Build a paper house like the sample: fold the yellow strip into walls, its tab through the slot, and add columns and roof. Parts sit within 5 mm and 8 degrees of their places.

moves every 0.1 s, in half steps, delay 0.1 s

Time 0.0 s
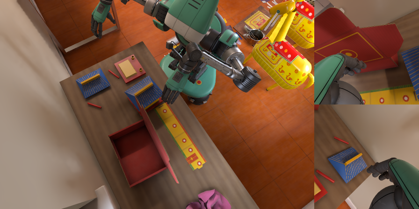C570 R432714438500600500439500421096t515488623i521606624m504606625r487607622l472604602e444725518 L514713348500600500562500579096t515512623i521394624m504394625r487393622l472396602e602709359

hold
R502492501 L501492503
R503478504499500502500e498490495 L504478504e487502496
R505460507e498476495 L505458507497500501500e480496495
R505446507497500501500e502460496 L504444504e480482499
R504438504e504452493 L504436504e479468505
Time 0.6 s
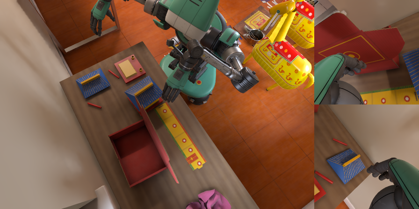C570 R433707438499600499439498421096t515488623i521606624m504606625r487607622l472604602e444720517 L514705349499600498562502579096t515512623i521394624m504394625r487393622l472396602e599707358

R503446504e504452496 L501448503500500500500e485470508
R498458499e504458500 L500458500e492470507
R499462497e506456505 L499464497e497468510
R500456500e508450506 L500454500e498462513
R502454501e508450506 L499456502e496462513
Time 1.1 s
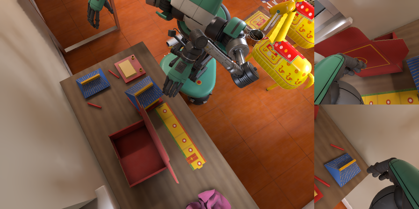C570 R433695439499600498439498420096t515488623i521606624m504606625r487607622l472604602e446708517 L515693349499600499561502579096t515512623i521394624m504394625r487393622l472396602e597698361

R500460500e509454504 L500460500e496466513
R499460497e506456501 L499462497e494468513
R499462497e508456502 L499462497e494470513
R499460497e508454502 L496460498e491468513
R496466498502500501500e506458501 L497466496501500498500e487476513
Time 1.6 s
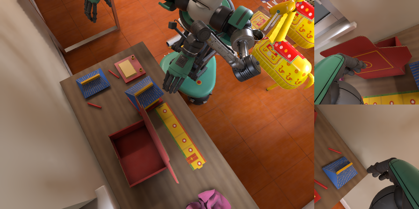C570 R433685438499600499439498420096t515488623i521606624m504606625r487607622l472604602e448697518 L514683349499600499562502579096t515512623i521394624m504394625r487393622l472396602e595690364

R497478496503500499500e507466504 L497480496e490484511
R496492496e504482500 L496494496e487500507
R497500496 L497502496e492508503
hold
L500498500500500500500
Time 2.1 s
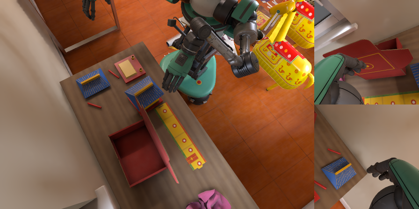C570 R432683438500600500439500420096t515488623i521606624m504606625r487607622l472604602e448693518 L514681348500600499561500579096t515512623i521394624m504394625r487393622l472396602e593689365

hold
hold
B500502500
B501508502
B503519506
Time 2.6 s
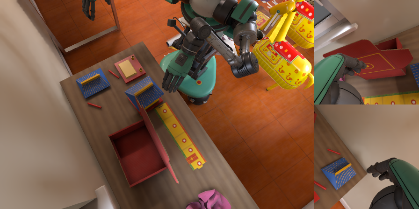C570 R432682437500600499439500420096t515488623i521606624m504606625r487607622l472604602e449693517 L514681348500600499561500579096t515512623i521394624m504394625r487393622l472396602e593689365

B505532509
B507544512
B508553515
B509561518
B509566519
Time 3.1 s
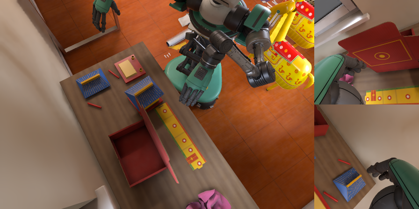C570 R450682414500600500443500418096t515488623i521606624m504606625r487607622l472604602e463693495 L536681329500600499558500582096t515512623i521394624m504394625r487393622l472396602e614689350

B510570520
B510571520
B510571520
B509568519
B509563518
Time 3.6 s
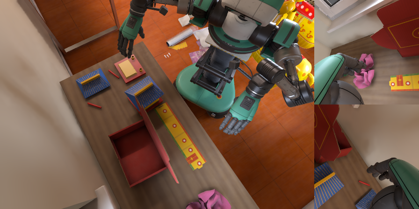C570 R481682381500600500449500414096t515488623i521606624m504606625r487607622l472604602e488693463 L572681301500600500552500585096t515512623i521394624m504394625r487393622l472396602e648689328

B508555516
B507546513
B505535510
B504524507
B502512504
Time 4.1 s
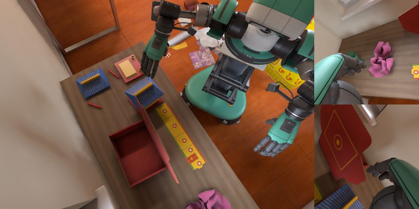C570 R501682361499600500453500412096t515488623i521606624m504606625r487607622l472604602e504693443 L596681286500600500548500587096t515512623i521394624m504394625r487393622l472396602e670689315

hold
hold
hold
hold
hold
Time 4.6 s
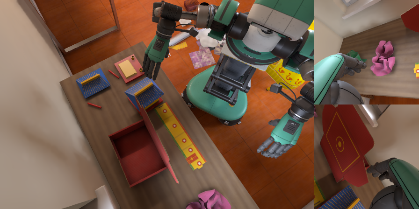C570 R501682361500600500453500412096t515488623i521606624m504606625r487607622l472604602e505693443 L596681286500600499548501588096t515512623i521394624m504394625r487393622l472396602e671689315

hold
hold
hold
hold
Li499500500m500513500r500505501
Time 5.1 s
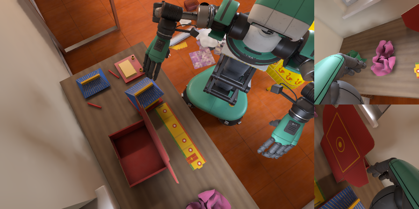C570 R501682361500600500453500412096t515488623i521606624m504606625r487607622l472604602e505693442 L596681286500600499548501588096t515512623i521394624m504394625r487393622l472396602e671689315

Li497500500m500539491r500528499l501515506
Li495500500m501556468r501560477l505546502
Li495500500m502546454r502558452l507563477
Lm502522460r505533448l506547454
Ll504518458
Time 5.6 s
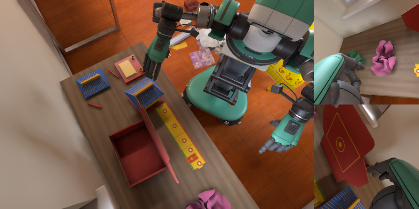C570 R501682361500600500453500412096t515488623i521606624m504606625r487607622l472604602e505693442 L596681286500600499548501588072t515512623i515395624m506456581r490460578l478461582e671689315

Lr500500489l500500480
Ll501500496
Lr500500499l501500498
hold
Ll500499498
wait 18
Re501492507
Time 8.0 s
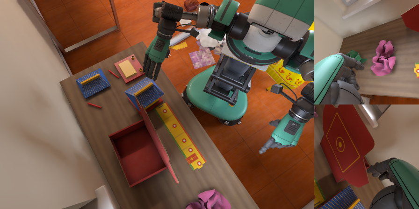C570 R501682361500600500453500412096t515488623i521606624m504606625r487607622l472604602e505693442 L596681286500600499548501588072t515512623i515395624m506456574r490460566l479461560e671689315

hold
R500498500t500502501i500498501m500498500r500498500l500499501e502486514
R508498488494500495500t500507501i500493501m500492500r500492500l500495503e502488505
R519494471488502487500t500511501i500489501m500488500r500488500l500492504
R535492444479502479500t500512500i500487500m500488500r500488500l501492504
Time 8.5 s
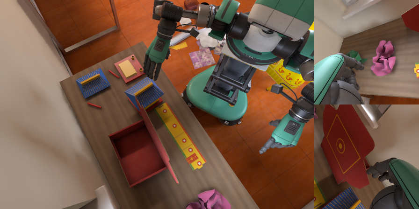C570 R503682358504600496452498412088t515495624i521598626m504599625r488599622l472600605e505691444 L596680286500600499548501588072t515512623i515395624m506456574r490460566l479461560e671689315

R548490421471502468500t500512500i500489500m500488500r500488500l501492504
R558488406463502462500t500512500i500489500m500488500r500488500l500492503
R565486401462504456500t500514500i500488500m500488500r500488500l500491502
R566482403462506452500t500513500i500488500m500488500r500488500l500489501
R566478408464506446500t500511500i500488500m500488500r500488500l500488500
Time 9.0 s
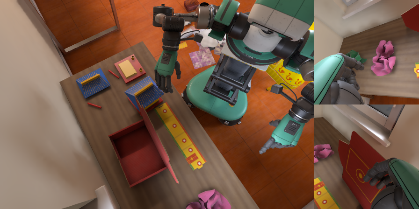C570 R519678335535588469448491415050t515515624i521579625m504580625r488580622l473585609e505694435 L596681286500600499548501588072t515512623i515395624m506456574r490460566l479461560e671689315

R565474414466504443500t500509500i500495500m500493500r500495500l500489500
R567472419470504440500t500502500i500495500m500495500r500495500l500496500
R563472427473504437500t500502500m500497500r500497500l500496500
R559472431477504435500m500499500l500497500
R553470439479504434500t501512498i500493499m500497499
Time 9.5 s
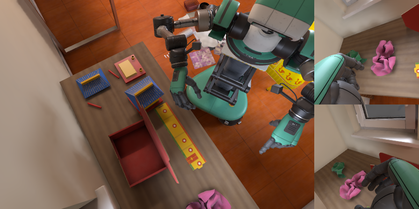C570 R536670315571550450442500418034t515522624i521570626m504571625r488571622l472574609e506700425 L596681286500600499548501588072t515512623i515395624m506456574r490460566l479461560e671689315

R545472446482502433500t500501500i500499500m500499500
R540472451484502434500t500499500i500501500
R538474454487500433500
R535476457487500433500
R529478461489498432500
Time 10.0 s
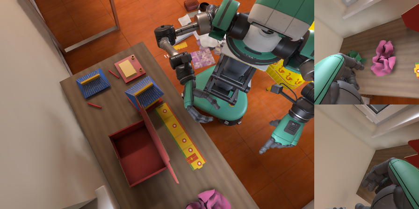C570 R547661302585498447449523417031t515524624i521570625m504570625r488571622l472572609e509708417 L596681286500600499548501588072t515512623i515395624m506456574r490460566l479461560e671689315

R520482465492498431500
R515486470494496432500
R512490472495494433500
R510490471495492433500
R507496472495492433500
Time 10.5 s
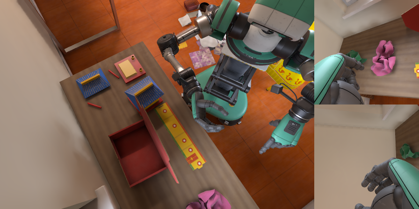C570 R550655294571448451472543414031t515523624i521570625m504570625r488571622l472572609e513717409 L596681286500600499548501588072t515512623i515395624m506456574r490460566l479461560e671689315

R504502475495492433500
R497508479495490433500e521534481
R495512479498488432500
R494516481498486432500e531546478
R497516483495486433500e549564469
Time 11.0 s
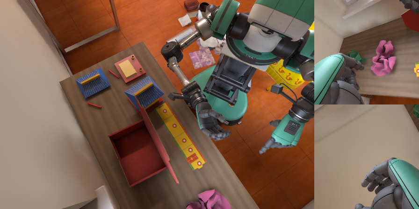C570 R548656289534416458508547412031t515523624i521570625m504570625r488571622l472572609e519726404 L596681286500600499548501588072t515512623i515395624m506456574r490460566l479461560e671689315

R495524484495484435500e555568470
R494530486495484435500e546552480
R490538488495482435500e521524495
R491538491493482434500e512514499
R493544492492482436500
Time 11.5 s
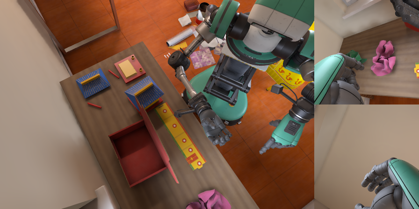C570 R544663286489408463543528415031t515523624i521570625m504570625r488571622l472572609e528736400 L596680286500600499548501588072t515512623i515395624m506456574r490460566l479461560e671689315

R496548491492480436500
R499552493489478437500
R499556497487478436500
R502560501487478437500
R504562502484478438500
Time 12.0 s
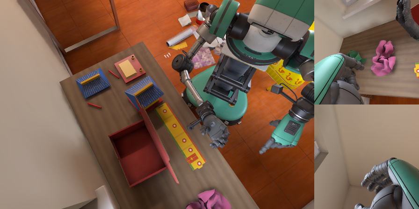C570 R542678284447423464564491424031t515523624i521570625m504570625r488571622l472572609e535744399 L596681285500600499548501588072t515512623i515395624m506456574r490460566l479461560e671689315

R505562503481476439500
R508564506479476438500
R513568511478476442500
R518570513475476443500
R519570516472476444500
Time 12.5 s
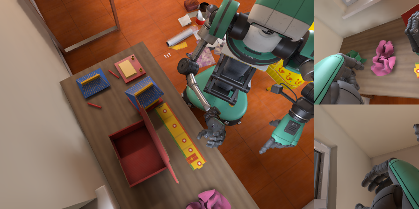C570 R543693286423448462563450441031t515523624i521570625m504570625r488571622l472572609e542750399 L596681285500600499548501588072t515512623i515395624m506456574r490460566l479461560e671689315

R521568520470476443500
R524568523470474445500
R529566528466474447500
R534568530462476450500
R535566533460476451500
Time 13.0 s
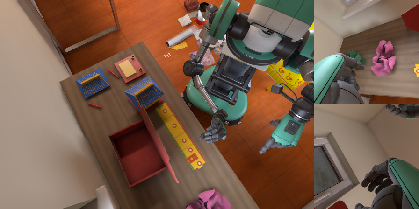C570 R549714292415479452536410476031t515523624i521570625m504570625r488571622l472572609e553758402 L596681286500600499548501588072t515512623i515395624m506456574r490460566l479461560e671689315

R539564538459476453500
R539562542458476454500
R543558548454476457500
R543554553452476458500
R545550554450478462500
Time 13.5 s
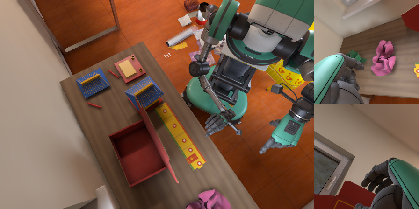C570 R558728301420490441503401512031t515523624i521570625m504570625r488571622l472572609e561763405 L596681286500600499548501588072t515512623i515395624m506456574r490460566l479461560e671689315

R542548550453480465500
R535538538464484473500
R522526527476490481500
R512512513487494489500
hold
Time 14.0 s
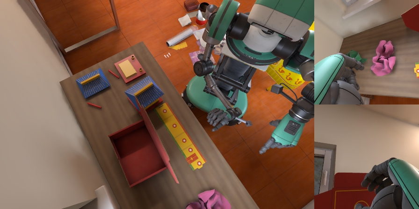C570 R567738310427489432475412541031t515523624i521570625m504570625r488571622l472572609e569766409 L596681286500600499548501588072t515512623i515395624m506456574r490460566l479461560e671689315

R500500500
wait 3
L496504498500502500500
L479520492503508499500
L453552483506516496500e480512499
L424588473512526495500e473520500
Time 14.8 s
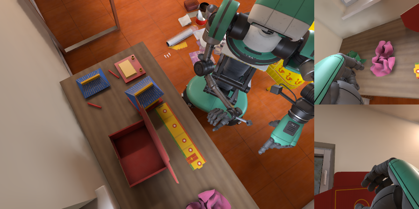C570 R567738311427489432475412541031t515523624i521570625m504570625r488571622l472572609e569766409 L594683285500600501551499586072t515512623i515395624m506456574r490460566l479461560e670690315

L402624464513534496500e462528501
L388658460513538500500e456540503
L386684459510538503500e453546505
L398698458506536505500e452552507
L414700457501530507500e452554512
